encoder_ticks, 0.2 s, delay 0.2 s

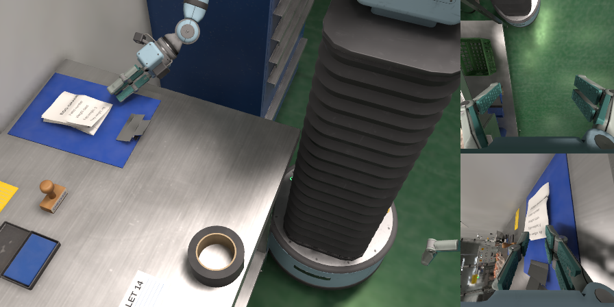R joints -41 57 87 -55 -33 25, 291 -617 51, 74 -54 -40, -49 -2 -87, 30. L joints 66 0 45 0 -112 0, 552 212 194, 0 0 -100, 0 100 0, 120. Torso joints 487. Camera 965 -44 938, -54 -21 -81, -37 93 0
1582,2695,3038,1421,1672,2334,30,2803,2048,2562,2048,779,2047,120,487

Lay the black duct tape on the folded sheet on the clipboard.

1528,2708,3081,1407,1626,2364,30,2803,2048,2562,2047,779,2048,120,487
